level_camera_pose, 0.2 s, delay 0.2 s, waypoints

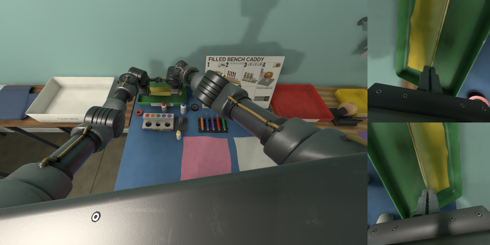R -49 650 614, 0 93 38, 2 -38 93, 3. L -224 650 617, 1 93 38, -2 38 -93, 3. Camera 707, 0 86 51, 100 0 0
R488662404500593538502462593003 L444662404501593538498538407003

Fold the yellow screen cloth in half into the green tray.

R488667398500596526502474596004 L444667399500596526498526404005
